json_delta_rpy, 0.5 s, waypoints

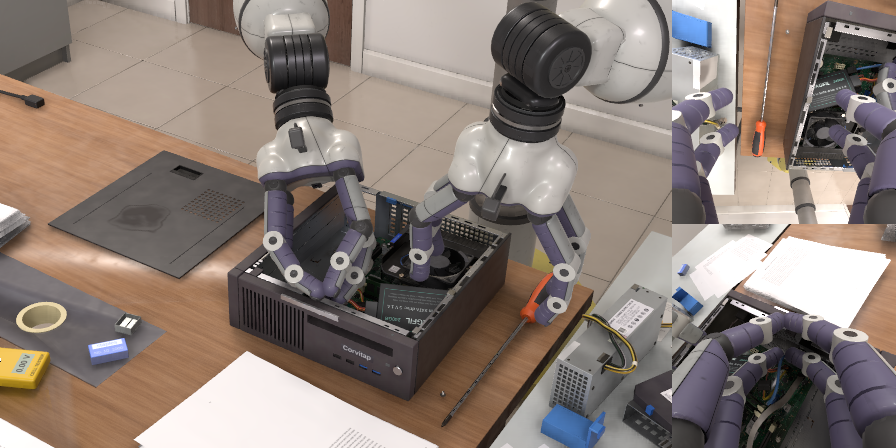R 1031 248 93, 52 58 -62, 61 -77 -21, 0, tips 29 -9 235, 29 10 236, -29 13 236, -29 -13 237. L 912 428 128, -3 -10 -99, 24 -97 9, 146, tips 30 86 235, 29 -86 234, -29 -86 235, -29 86 234. Camera 1924 924 930, -67 -50 -55, -61 79 2

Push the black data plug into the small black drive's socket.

{"right": {"position": {"x": -1.7, "y": -0.3, "z": 0.7}, "rotation": {"roll": -0.1, "pitch": -0.8, "yaw": -0.1}, "thumb": {"thumb_x": 0.0, "thumb_y": 17.5, "thumb_z": -7.8}, "index": {"index_x": 0.0, "index_y": -25.9, "index_z": -13.0}, "middle": {"middle_x": 0.0, "middle_y": -27.7, "middle_z": -12.9}, "ring": {"ring_x": 0.0, "ring_y": 29.0, "ring_z": -14.0}}, "left": {"position": {"x": 0.2, "y": -0.6, "z": 0.0}, "rotation": {"roll": 0.1, "pitch": -0.1, "yaw": -0.1}, "thumb": {"thumb_x": 0.0, "thumb_y": 0.2, "thumb_z": 0.0}, "index": {"index_x": 0.0, "index_y": -0.1, "index_z": 0.3}, "middle": {"middle_x": 0.0, "middle_y": -0.3, "middle_z": 0.0}, "ring": {"ring_x": 0.0, "ring_y": 0.2, "ring_z": 0.3}}}
